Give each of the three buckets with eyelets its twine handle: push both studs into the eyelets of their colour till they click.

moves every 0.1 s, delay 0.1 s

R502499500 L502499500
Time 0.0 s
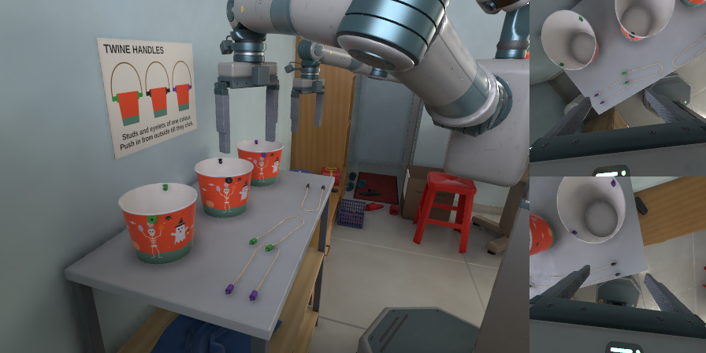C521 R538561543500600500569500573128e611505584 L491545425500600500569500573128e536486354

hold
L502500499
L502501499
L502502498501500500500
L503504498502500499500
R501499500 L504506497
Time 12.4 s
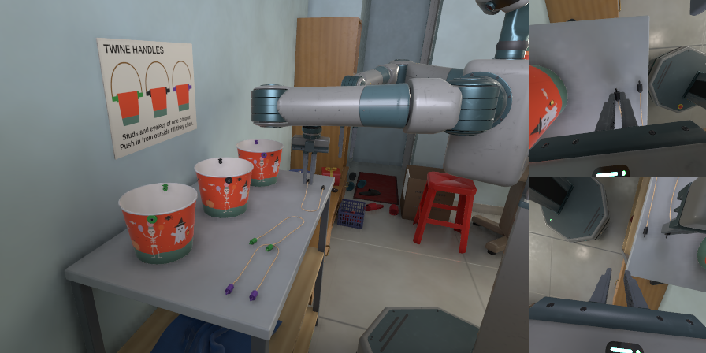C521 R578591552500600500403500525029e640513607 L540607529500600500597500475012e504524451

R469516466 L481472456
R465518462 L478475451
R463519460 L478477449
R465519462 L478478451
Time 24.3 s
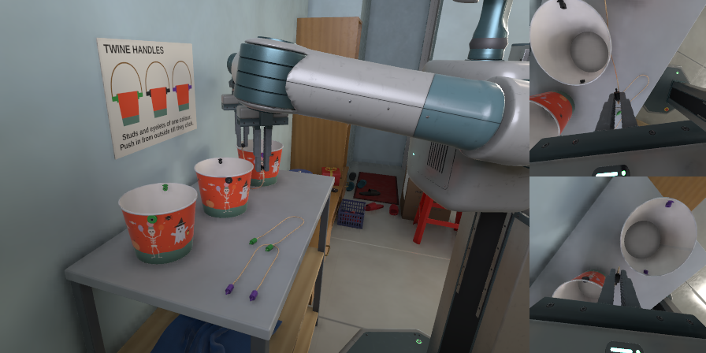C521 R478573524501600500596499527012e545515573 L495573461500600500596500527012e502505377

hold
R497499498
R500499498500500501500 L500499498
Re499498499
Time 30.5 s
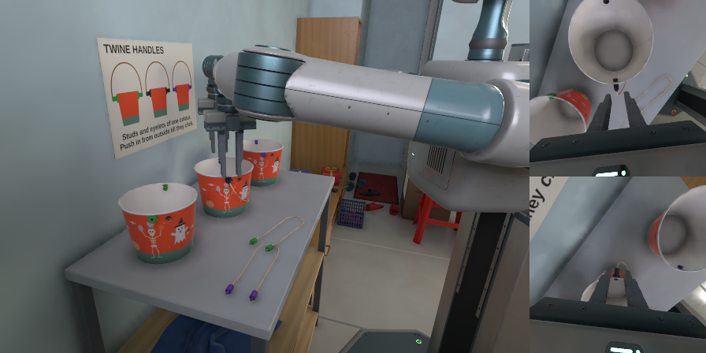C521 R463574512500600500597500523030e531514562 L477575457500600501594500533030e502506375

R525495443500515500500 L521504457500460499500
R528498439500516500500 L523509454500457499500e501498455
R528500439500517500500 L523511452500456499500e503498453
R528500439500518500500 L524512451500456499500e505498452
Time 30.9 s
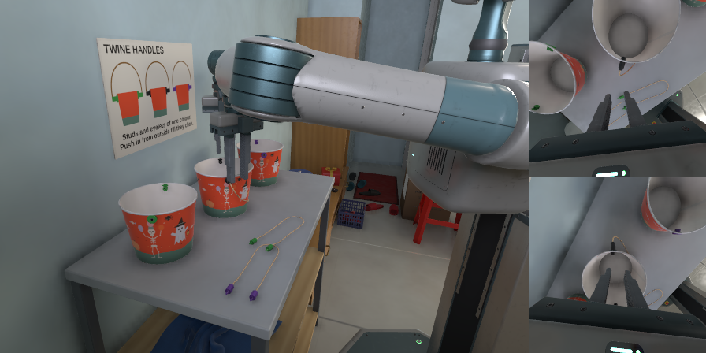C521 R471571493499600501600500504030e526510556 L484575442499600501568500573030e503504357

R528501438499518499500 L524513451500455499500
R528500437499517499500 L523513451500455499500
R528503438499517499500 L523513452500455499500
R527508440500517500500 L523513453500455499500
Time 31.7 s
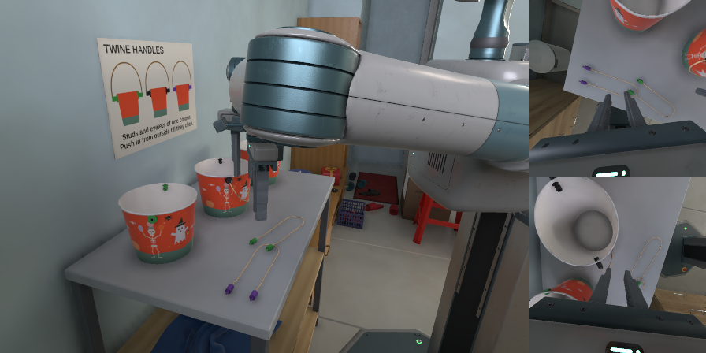C521 R488579454500600501593500464030e512512534 L499584411499600501471499596030e510504326

R517554462499517500500 L520512464500458499500e514506468
R515552467499515500500 L519511467499461500500
R512542474499512500500 L515508473500468500500
R509531482500509500500 L512506480500477500500
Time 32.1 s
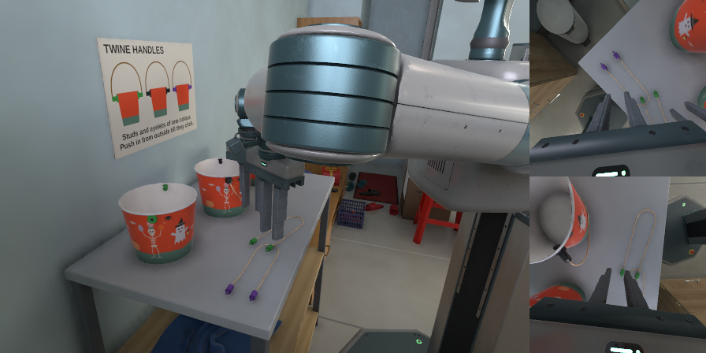C521 R493596441500600500585500447030e507522524 L505588399499600500430499572030e515505316

R506519489 L508503487500486499500
R503509495
hold
hold
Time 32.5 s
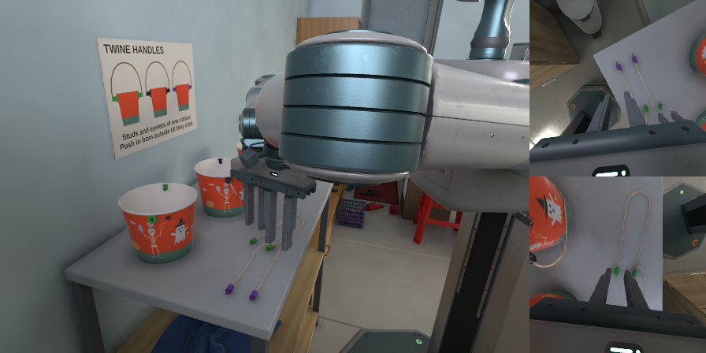C521 R495603437500600501581500442030e506526521 L508590395500600500419500559030e517506312

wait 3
R501499501 L501499501
R501499502 L501499502
hold
hold
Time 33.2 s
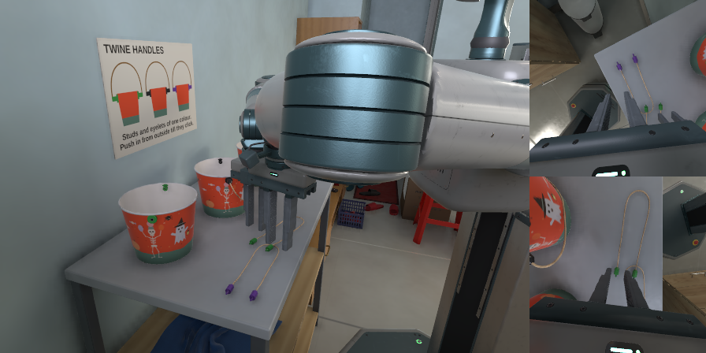C521 R495603438500600500582500442030e506526521 L508590395500600500419500559030e517506313

hold
hold
R500503500500501500497
R500508500500500500494
R500516500
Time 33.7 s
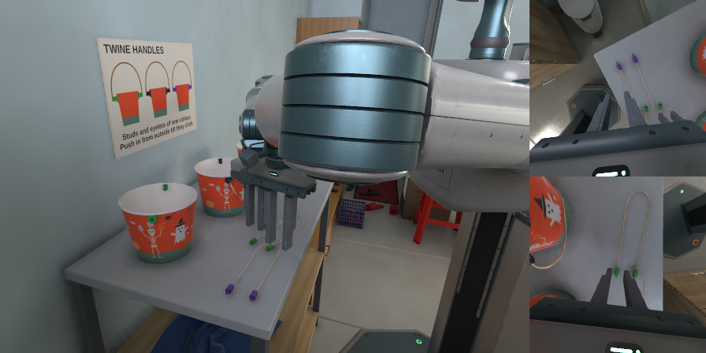C521 R495604438500600500581500442024e506526521 L508590395500600500419500559030e516506313

R500521500
R500523500
R500521500
R500516500
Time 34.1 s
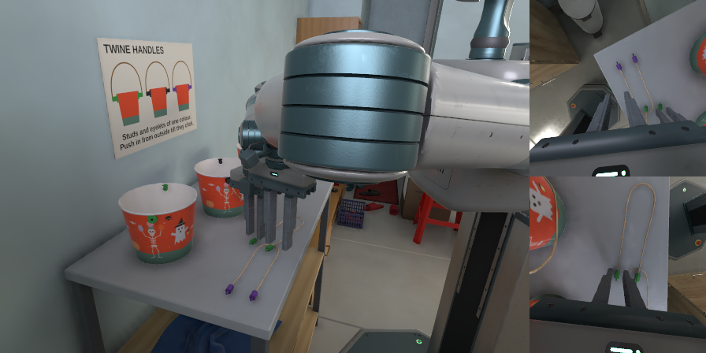C521 R494611438500600500582500442024e506530521 L508590395500600500419500559030e516506313

R501510500
hold
hold
hold
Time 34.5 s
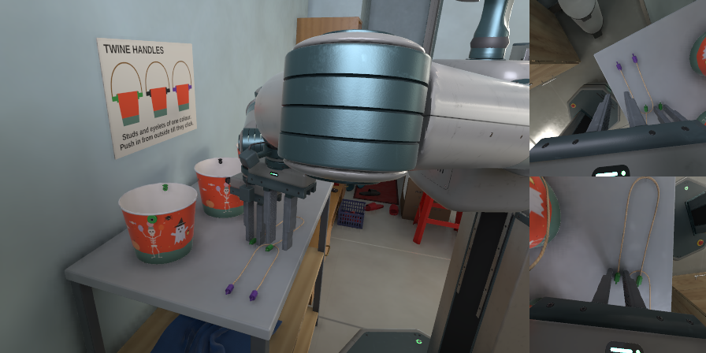C521 R494614438500600500582500442024e506533520 L508590395500600500419500559030e517506313

R500499500499500500476
hold
hold
R501499501
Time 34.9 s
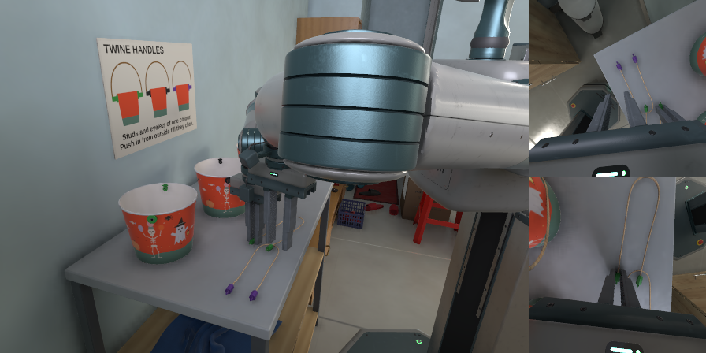C521 R494614438500600500582500442012e506533521 L508590395500600500419500559030e517506313

R501498501
R501494501
R501487501
R502475505e500483504
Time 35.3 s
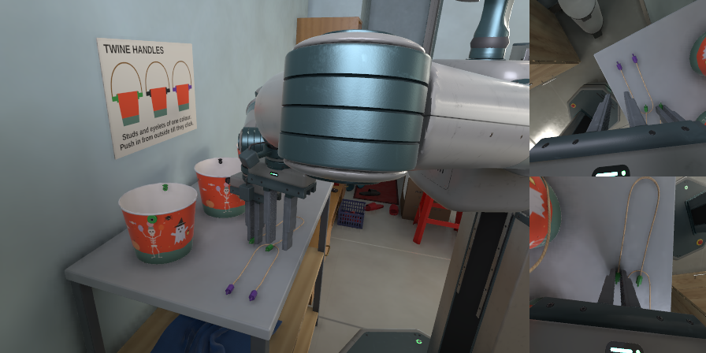C521 R494613438500600500582499442012e506532521 L508590395500600500419500559030e517506313

R504465510e502475511
R507456520
R509451529 L501499501
R510449537 L500502506
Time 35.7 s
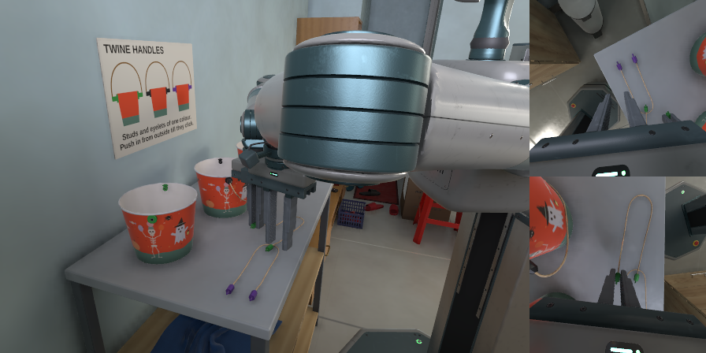C521 R495602442500600499582500442012e507525524 L508590395500600500419500559030e517506313

R511449542 L499505513
R512451544 L498510525
R513452546 L496514536
R513457548 L494520549e476511550
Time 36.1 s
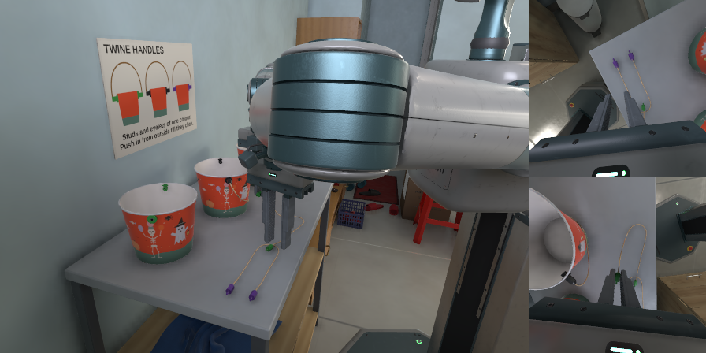C521 R499583457500600499582500442012e515513541 L507593402500600500419500559030e513508320

R514464550501500500500 L493523556500500501500
R514474549 L493523556
R513483546e531493537 L495520551
R510491536e526496530 L496515539
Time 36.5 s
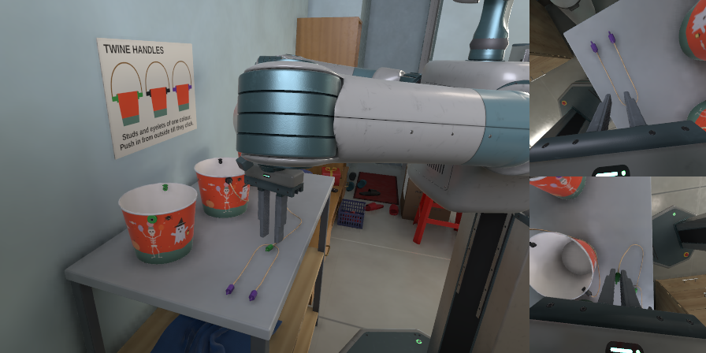C521 R503573474499600499582500442012e526509555 L504600420500600499419500559030e505513338

R508495525 L497510526
R505498514 L499506514
hold
R502499501
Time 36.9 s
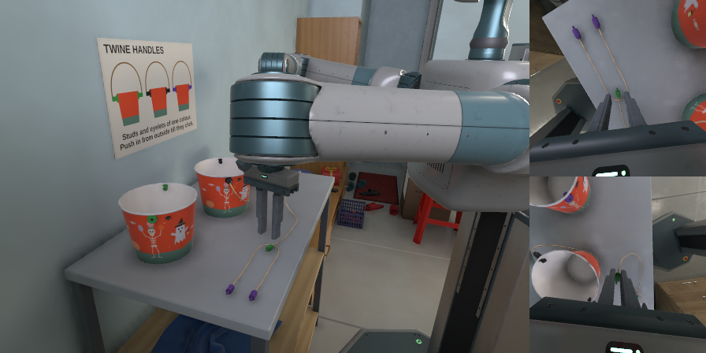C521 R505572480500600500582500442012e531508561 L503603427500600499419500559030e503515345

hold
hold
hold
hold
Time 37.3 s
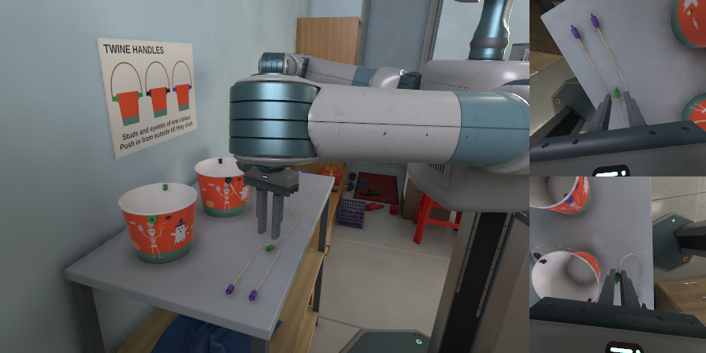C521 R505572481500600500582500442012e532508561 L503603427499600500419500559030e503515345

R501499498 L500499498
hold
hold
L501499498
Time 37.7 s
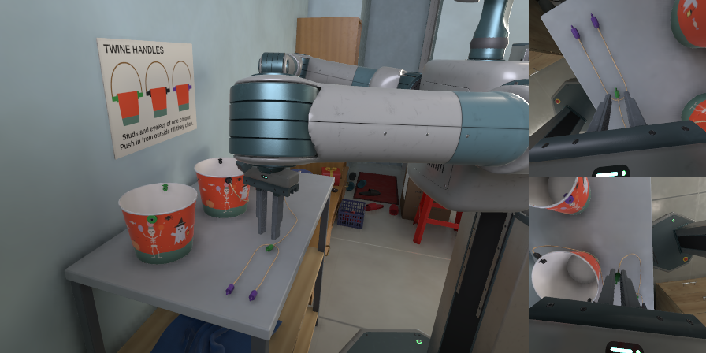C521 R505572480500600500582500442012e531508561 L503603427499600500419500559030e503515345

hold
hold
hold
hold
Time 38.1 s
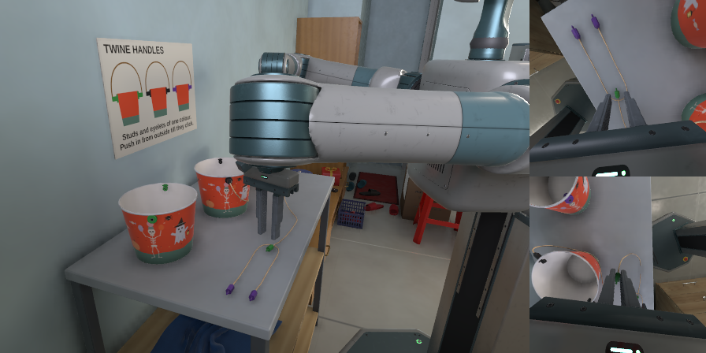C521 R505572480500600500582500442012e531508561 L503603427499600500419500559030e503515345

hold
hold
hold
hold
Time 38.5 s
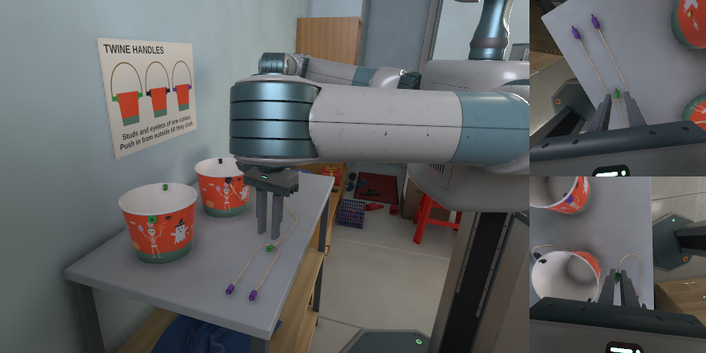C521 R505572480500600500582500442012e531508561 L503603427499600500419500559030e503515345

hold
hold
hold
L503503501500499500497
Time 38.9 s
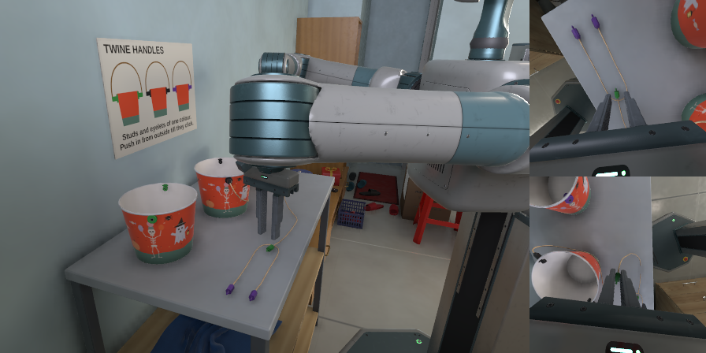C521 R505572480500600500582500442012e531508561 L503603427499600500419500559030e503515345

L505507503500499500493
L507515504
L507520505500499500500
L506523503
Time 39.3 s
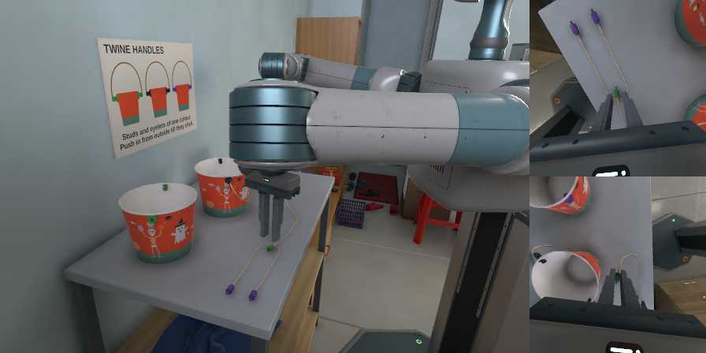C521 R505572480500600500582500442012e531508561 L505607428500600500419500558023e503518347

L504521502
L502516500
L501510499
L501505499
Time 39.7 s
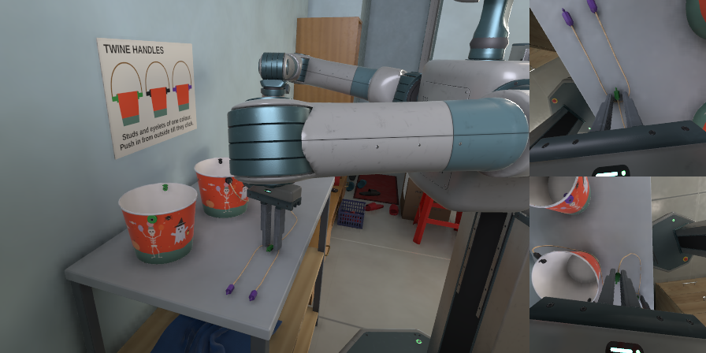C521 R505572480500600500582500442012e531508561 L505614429500600500418500558023e502522348

hold
hold
hold
L501500499500500500490
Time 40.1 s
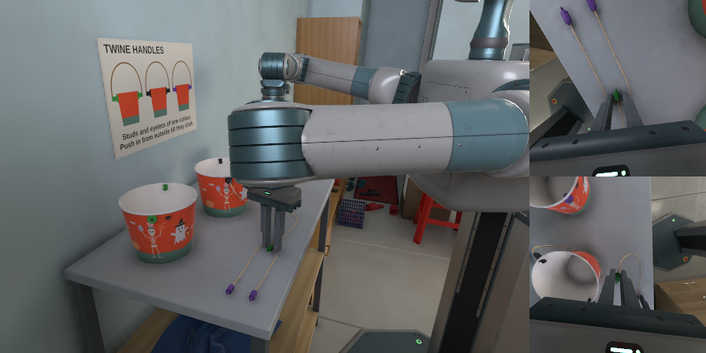C521 R505572480500600500582500442012e531508561 L505614429500600500418500558023e502523348

L501500499500500500490
L501500499500500500493
L501500499500500500493
L501500499500500500494
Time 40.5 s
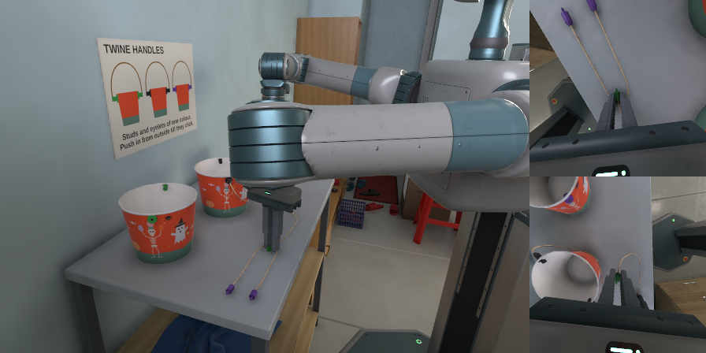C521 R505572480500600500582500442012e531508561 L505614429500600499418500558012e502523348

L500500499500500500494
L501496499500500500494
L501491499
L501479499500503500500
L501465500501509500500e501476498
L501451500501518500500
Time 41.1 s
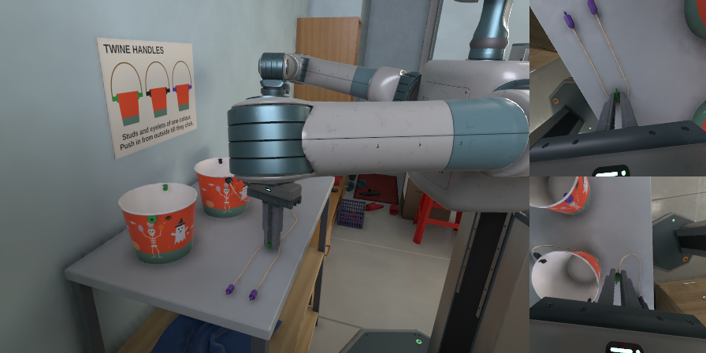C521 R505572480500600500582500442012e531508561 L505609429500600500420500561012e502519347

R501499499 L501440500500529500500
R500500498 L500434498500538500500
R499499498500499500500 L499432497500546500500
R493499496500497500500 L494437493500550500500
